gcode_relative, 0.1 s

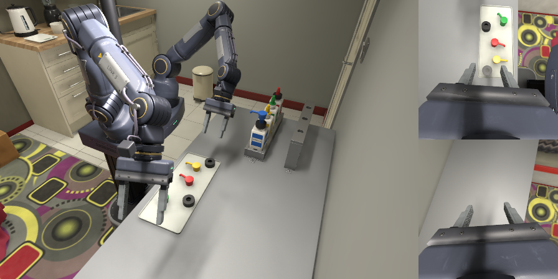R 495 -538 265, 19 -59 -79, -95 -32 0, 72. L 440 -72 158, 0 -61 -79, -100 0 0, 57. Base. Camera 766 -763 722, -35 71 -62, 90 44 0

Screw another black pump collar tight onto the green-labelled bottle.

T2 G91 G1 X0.1 Y-0.1 Z-21.8 A0.0 B-0.1 C0.2 S57.1
